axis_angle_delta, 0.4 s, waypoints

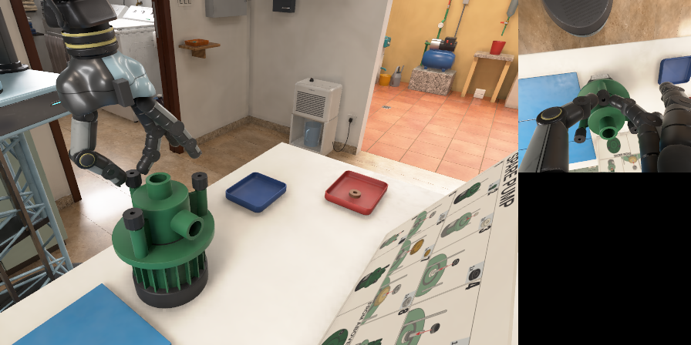R 558 -63 210, 4 9 -100, 41 90 10, 18, tips 0 -23 175, 30 100 174, 0 18 178, -30 100 174. Base. Camera 896 -412 467, -29 81 -51, 94 35 3

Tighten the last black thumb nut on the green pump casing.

position: -0.1 0.0 -0.1; rotation: 0.02 -0.02 -1.00 39.6; gripper: 0.3; thumb: 0.0 1.0 -0.3; index: 0.0 -0.6 0.2; middle: 0.0 -1.7 -0.7; ring: 0.0 -0.1 0.1
base: 0.0 0.0 0.0
